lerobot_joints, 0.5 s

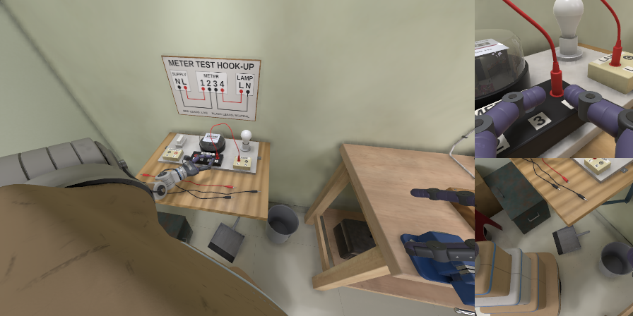R joints 120 47 -103 113 -38 36 -171, 356 -91 399, -6 73 -68, 98 -7 -16, 126, tips 0 -74 146, 0 74 147. L joints -12 47 -28 60 35 34 153, 405 535 68, 99 -9 -10, -9 -100 -1, 15, tips 0 17 145, 0 -15 146. Torso joints 596. Base. Camera 76 55 647, 52 47 -71, 67 -75 0
{"right_j1.pos": 119.5, "right_j2.pos": 46.6, "right_j3.pos": -103.4, "right_j4.pos": 113.0, "right_j5.pos": -38.3, "right_j6.pos": 36.4, "right_j7.pos": -171.3, "right_grip.pos": 100, "right_thumb_x.pos": 0.0, "right_thumb_y.pos": -74.4, "right_thumb_z.pos": 146.1, "right_index_x.pos": 0.0, "right_index_y.pos": 73.6, "right_index_z.pos": 146.7, "left_j1.pos": -11.7, "left_j2.pos": 47.1, "left_j3.pos": -27.6, "left_j4.pos": 59.9, "left_j5.pos": 34.8, "left_j6.pos": 33.8, "left_j7.pos": 152.5, "left_grip.pos": 12, "left_thumb_x.pos": 0.0, "left_thumb_y.pos": 16.8, "left_thumb_z.pos": 145.4, "left_index_x.pos": 0.0, "left_index_y.pos": -14.7, "left_index_z.pos": 145.6, "t1.pos": 595.8, "forward.pos": 0.0, "left.pos": 0.0, "turn_left.pos": 0.0}

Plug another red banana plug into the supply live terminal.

{"right_j1.pos": 119.5, "right_j2.pos": 46.7, "right_j3.pos": -103.5, "right_j4.pos": 113.0, "right_j5.pos": -38.3, "right_j6.pos": 36.4, "right_j7.pos": -171.5, "right_grip.pos": 100, "right_thumb_x.pos": 0.0, "right_thumb_y.pos": -74.4, "right_thumb_z.pos": 146.1, "right_index_x.pos": 0.0, "right_index_y.pos": 73.6, "right_index_z.pos": 146.8, "left_j1.pos": -0.1, "left_j2.pos": 75.5, "left_j3.pos": -44.9, "left_j4.pos": 64.4, "left_j5.pos": 7.6, "left_j6.pos": 37.5, "left_j7.pos": 154.3, "left_grip.pos": 13, "left_thumb_x.pos": 0.0, "left_thumb_y.pos": 16.9, "left_thumb_z.pos": 146.6, "left_index_x.pos": 0.0, "left_index_y.pos": -16.9, "left_index_z.pos": 146.8, "t1.pos": 596.2, "forward.pos": 0.0, "left.pos": 0.0, "turn_left.pos": 0.0}
